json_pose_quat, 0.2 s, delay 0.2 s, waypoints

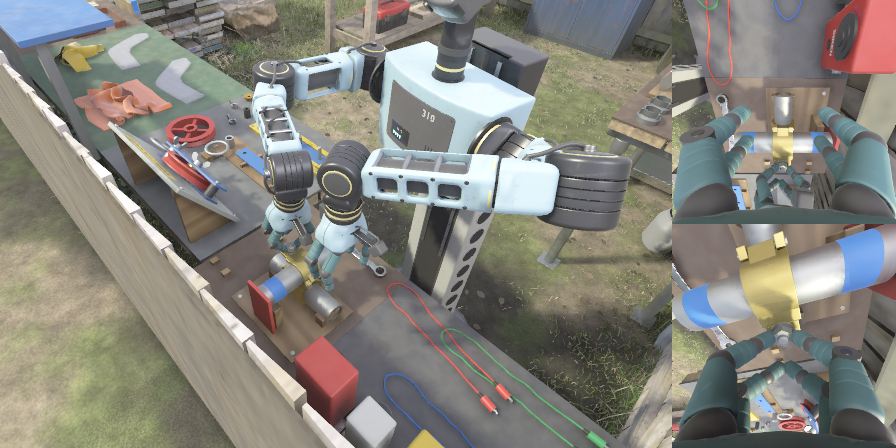R 460 10 149, -1 -21 -98, 100 -8 0, 14, tips 18 -16 130, 19 15 131, -19 7 127, -19 -6 127. L 436 175 216, 0 0 -100, 98 18 0, 70, tips 18 43 131, 19 -43 132, -19 -43 131, -19 43 132. Base. Camera 714 557 809, -40 -57 -72, -83 55 2
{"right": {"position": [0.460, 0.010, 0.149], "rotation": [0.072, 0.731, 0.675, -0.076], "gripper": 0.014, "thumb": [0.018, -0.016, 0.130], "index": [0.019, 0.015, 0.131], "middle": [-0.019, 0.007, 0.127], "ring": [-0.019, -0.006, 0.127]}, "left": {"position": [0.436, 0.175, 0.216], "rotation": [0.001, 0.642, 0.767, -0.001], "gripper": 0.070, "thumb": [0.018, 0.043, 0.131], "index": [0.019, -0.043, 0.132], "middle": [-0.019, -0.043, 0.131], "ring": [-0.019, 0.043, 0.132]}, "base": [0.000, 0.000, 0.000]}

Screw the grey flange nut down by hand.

{"right": {"position": [0.445, 0.019, 0.150], "rotation": [0.024, 0.971, 0.217, -0.102], "gripper": 0.000, "thumb": [0.018, -0.006, 0.127], "index": [0.019, -0.001, 0.124], "middle": [-0.019, 0.002, 0.125], "ring": [-0.019, -0.001, 0.125]}, "left": {"position": [0.436, 0.174, 0.216], "rotation": [-0.001, 0.641, 0.767, -0.003], "thumb": [0.018, 0.044, 0.131], "middle": [-0.019, -0.044, 0.131], "ring": [-0.019, 0.044, 0.131]}}
